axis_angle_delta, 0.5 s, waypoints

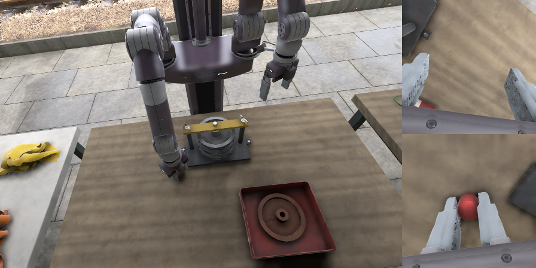R 523 -161 16, 0 0 -100, -65 76 0, 25. L 335 232 218, 0 0 -100, -43 90 0, 94. Base. Camera 855 -45 716, -59 -1 -81, 9 99 -8

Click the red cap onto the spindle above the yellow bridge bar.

right position: -0.5 0.8 5.4; rotation: -0.92 0.39 0.06 0.1; gripper: 0.0
left gripper: 9.4
base: 0.0 0.0 0.0
